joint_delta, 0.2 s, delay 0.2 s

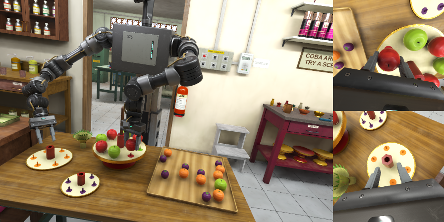R joints 26 49 -50 84 -43 -3 -144, 501 -298 90, 32 56 -77, 86 -50 0, 46. L joints 76 16 -112 99 -66 -17 -20, 440 128 140, 0 0 -100, -20 -98 0, 53. Torso joints 876. Base. Camera 1208 440 578, -94 -20 -29, -25 96 13

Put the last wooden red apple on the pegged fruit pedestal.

L494500498495507492494491 B500500500
